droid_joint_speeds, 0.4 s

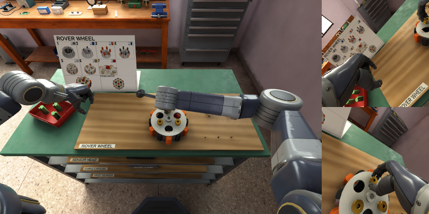R joints 17 73 -95 92 35 -89 95, 518 -35 95, 0 0 -100, 96 -29 1, 17, tips 20 31 124, 23 64 125, 6 62 124, -10 41 57, -21 41 52. L joints 79 82 -90 110 72 -57 18, 474 295 174, 0 0 -100, -96 26 0, 23, tips 15 -20 125, 15 -73 126, 7 -44 74, -10 -40 66, -21 -39 60. Torso joints 604. Base. Head 0 52. Camera 108 1 639, 61 0 -79, 0 -100 0

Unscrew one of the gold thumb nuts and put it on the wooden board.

[0.33, 0.08, -0.12, 0.17, 0.11, 0.64, -0.74, 0.98, -0.003, 0.001, -0.001, 0.000, 0.000, 0.000, 0.000, 0.000, 0.000, -0.001, 0.004, -0.002, 0.000, 0.000, 0.000, 0.00, 0.00, 0.00, 0.00, 0.00, 0.00, 0.00, 0.76, 0.000, 0.000, 0.000, 0.000, 0.000, 0.000, 0.000, 0.000, 0.000, 0.000, 0.000, 0.000, 0.000, 0.000, 0.000, 0.000, 0.000, 0.000, 0.000, 0.00, 0.00]
